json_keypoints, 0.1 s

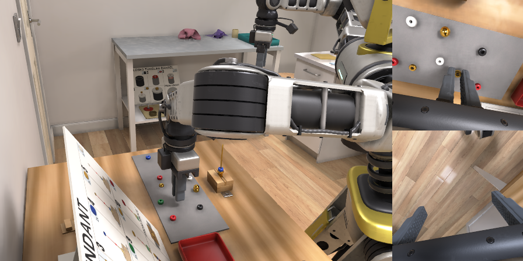R 309 -348 207, 0 0 -100, 0 100 0, 110. L 421 164 35, 1 1 -100, -61 79 1, 11. Base. Camera 230 778 506, 22 -87 -44, -96 -26 4
{"right": {"points": [308.5, -348.5, 327.1, 308.5, -413.4, 207.1, 308.6, -283.4, 207.2]}, "left": {"points": [420.6, 162.4, 154.9, 411.8, 176.0, 35.0, 430.7, 151.5, 34.8]}, "base": [0.0, 0.0, 0.000]}

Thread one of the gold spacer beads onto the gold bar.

{"right": {"points": [308.4, -348.5, 327.1, 308.3, -413.5, 207.1, 308.4, -283.5, 207.2]}, "left": {"points": [412.6, 150.4, 193.9, 407.0, 159.8, 74.0, 419.2, 143.9, 73.9]}}
